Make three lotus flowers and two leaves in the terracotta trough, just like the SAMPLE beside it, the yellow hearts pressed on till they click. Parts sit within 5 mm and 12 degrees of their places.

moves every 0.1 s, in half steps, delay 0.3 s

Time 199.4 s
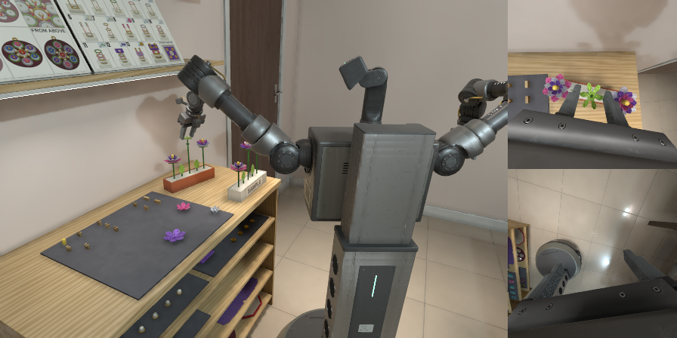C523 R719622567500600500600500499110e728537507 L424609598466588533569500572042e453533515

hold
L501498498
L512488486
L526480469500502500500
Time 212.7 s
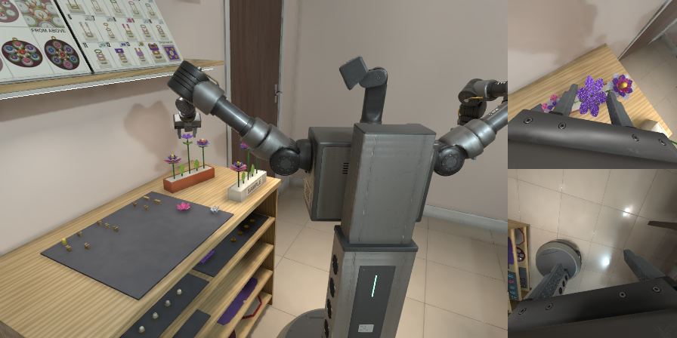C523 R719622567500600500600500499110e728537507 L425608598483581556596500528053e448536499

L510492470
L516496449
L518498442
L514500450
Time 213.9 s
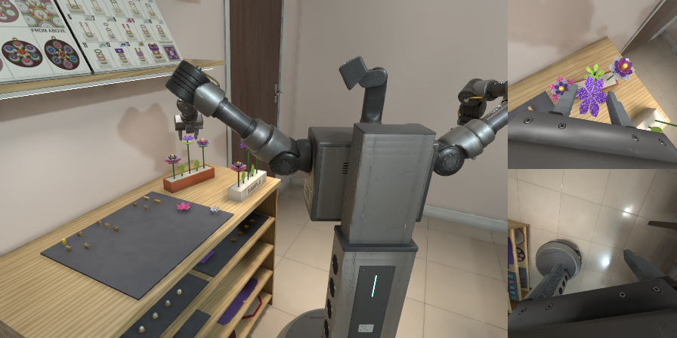C523 R719622567500600500600500499110e728537507 L429607585483581556596500528053e450535486

L485504553
L488502541
L491502526
L495502512
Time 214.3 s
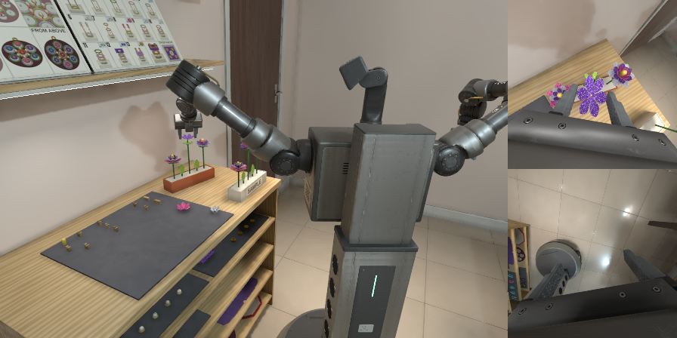C523 R719622567500600500600500499110e728537507 L427607591484581556596500528053e449535492

L500506506
L501508502
L500508500
hold
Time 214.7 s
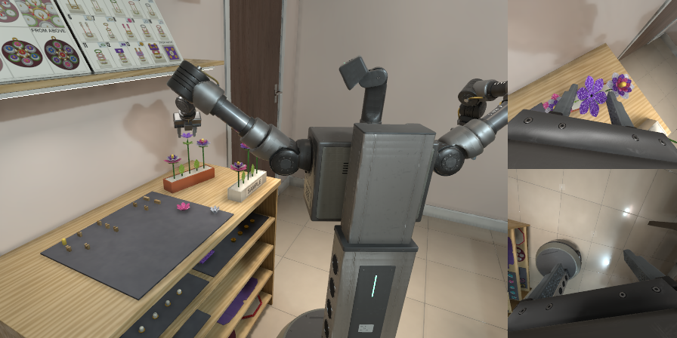C523 R719622567500600500600500499110e728537507 L425607597483581556596500528053e448536498

hold
hold
L500504500
L500506500500500500531
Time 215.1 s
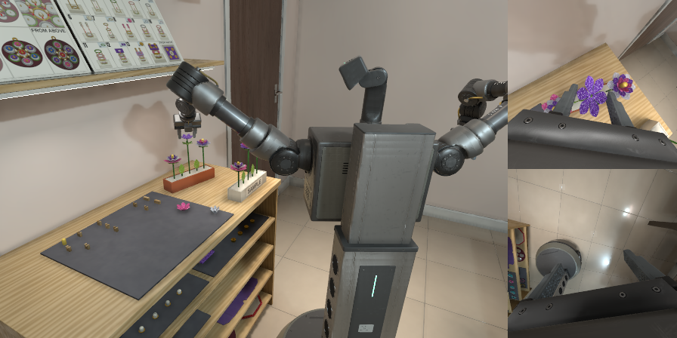C523 R719622567500600500600500499110e728537507 L425609598483581556596500528053e447536498

L500506500
hold
hold
hold
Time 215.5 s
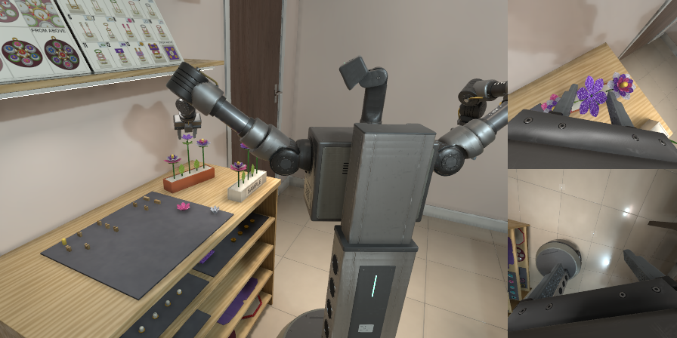C523 R719622567500600500600500499110e728537507 L425609598483581556596500528053e447537498

hold
L501498498
L505490484
L508484466500502500500
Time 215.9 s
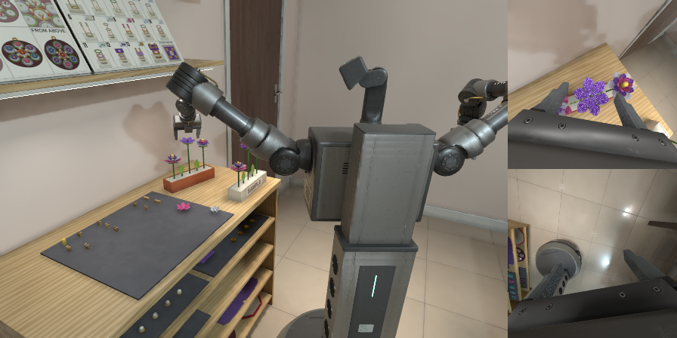C523 R719622567500600500600500499110e728537507 L425610598483581556596500528084e447537498

L511494442498506501500
L513514421496512499497
L511540413494518500500e499514427
L507560412492522500497e496520432
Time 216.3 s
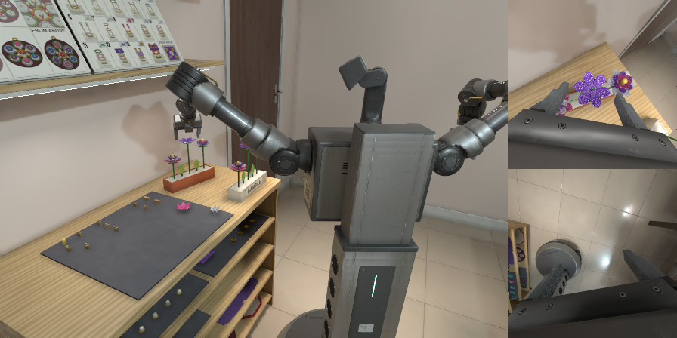C523 R719622567500600500600500499110e728537507 L426608595484581556596500528084e448536495

L503568415492524500500e496524439
L505568415492524500497
L505566413492524500500
L505568413493526498497
